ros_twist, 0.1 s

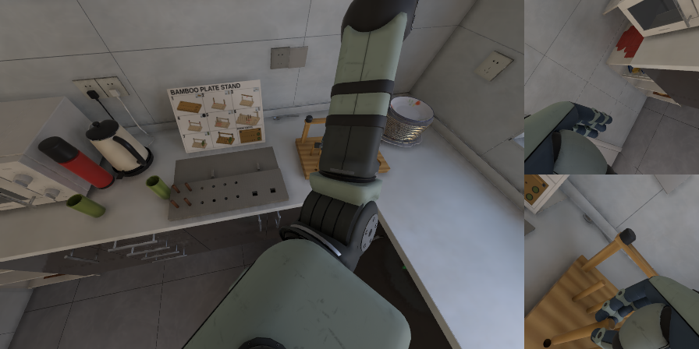R 227 -570 970, -1 0 -100, 62 -79 -1, 5, tips 12 30 104, 20 47 105, 6 49 105, -9 36 49. L 411 455 1155, 0 0 -100, -82 -58 -1, 81, tips 13 10 103, 18 -89 104, 3 -89 105, -11 -90 102. Base. Head -48 56. Camera 100 -53 1502, 37 -41 -83, -74 -67 0

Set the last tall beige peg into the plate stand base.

right_twist: {linear: {x: 0.002, y: 0.009, z: -0.059}, angular: {x: 0.00, y: 0.00, z: 0.00}}
right_gripper: {position: 0.000}
right_thumb: {thumb_x: 0.000, thumb_y: 0.000, thumb_z: 0.000}
right_index: {index_x: 0.000, index_y: 0.000, index_z: 0.000}
right_middle: {middle_x: 0.000, middle_y: 0.000, middle_z: 0.000}
right_ring: {ring_x: 0.000, ring_y: 0.000, ring_z: 0.000}
left_twist: {linear: {x: 0.000, y: 0.000, z: 0.000}, angular: {x: 0.00, y: 0.00, z: 0.00}}
left_gripper: {position: 0.081}
left_thumb: {thumb_x: 0.000, thumb_y: 0.000, thumb_z: 0.000}
left_index: {index_x: 0.000, index_y: 0.000, index_z: 0.000}
left_middle: {middle_x: 0.000, middle_y: 0.000, middle_z: 0.000}
left_ring: {ring_x: 0.000, ring_y: 0.000, ring_z: 0.000}
cmd_vel: {linear: {x: 0.000, y: 0.000}, angular: {z: 0.00}}
head: {pan: 0.00, tilt: 0.00}
